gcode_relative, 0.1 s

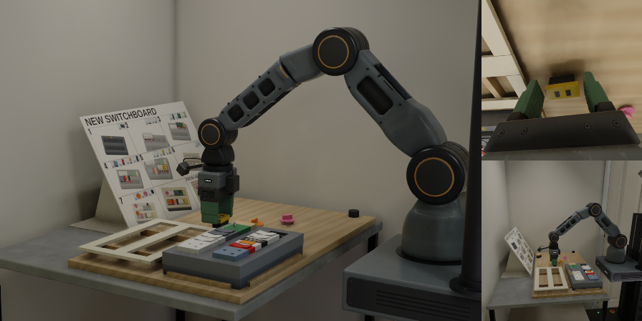R 556 31 54, 0 0 -100, 9 -100 0, 63. Base. Camera -374 1537 504, 49 -85 -18, -86 -50 1

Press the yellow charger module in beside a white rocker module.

G91 G1 X0.0 Y0.0 Z0.0 A0.0 B0.0 C0.0 S22.8
